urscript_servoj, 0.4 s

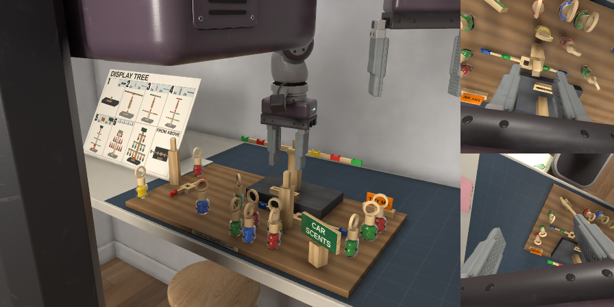R joints 22 -1 50 118 0 13 -56, 275 -276 341, 0 0 -100, -56 83 0, 94. L joints -38 56 31 83 -2 10 47, 355 -37 163, 0 0 -100, -12 99 0, 44. Torso joints 980. Base. Camera -295 -415 432, 74 59 -32, 62 -78 -1
servoj([0.3905, -0.0154, 0.8780, 2.0530, -0.0047, 0.2294, -0.9846]) # right
rq_move(0) # right
servoj([-0.6605, 0.9817, 0.5396, 1.4402, -0.0362, 0.1829, 0.8159]) # left
rq_move(135) # left
set_torso([0.980])
set_base([0.000, 0.000, 0.0000])

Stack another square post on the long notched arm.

servoj([-0.6536, 1.1131, 0.5281, 1.3374, 0.0145, 0.1670, 0.7594]) # left
set_base([0.000, 0.000, 0.0001])
